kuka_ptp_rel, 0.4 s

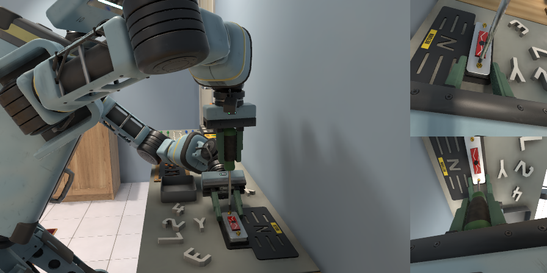R joints -31 133 65 116 -74 79 -24, 455 -218 165, 1 1 -100, -100 4 -1, 29. L joints 74 1 -62 80 -103 52 -44, 457 -212 20, -9 -86 -50, -99 10 -1, 42. Torso joints 379. Base. Camera 235 -927 381, 22 95 -22, 97 -23 -1

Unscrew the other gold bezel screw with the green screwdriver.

R: PTP_REL {A1 3.73, A2 1.32, A3 -4.53, A4 0.45, A5 1.75, A6 -3.03, A7 45.12}
R: GRIP(0.0)
L: PTP_REL {A1 0.07, A2 0.04, A3 0.01, A4 0.16, A5 -0.07, A6 0.04, A7 0.16}
L: GRIP(30.3)
